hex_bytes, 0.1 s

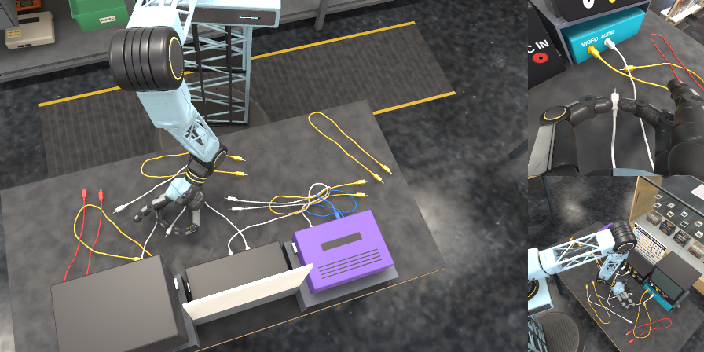R -211 1316 404, -43 63 -64, -88 -13 46, 6, tips 0 -17 157, 30 94 177, 0 12 160, -30 95 176. Base. Camera 1374, 5 91 41, 100 -6 0

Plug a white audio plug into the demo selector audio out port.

7F66FC7DB942834709FFF80081A7F38008008008007E57DA800800800800800800
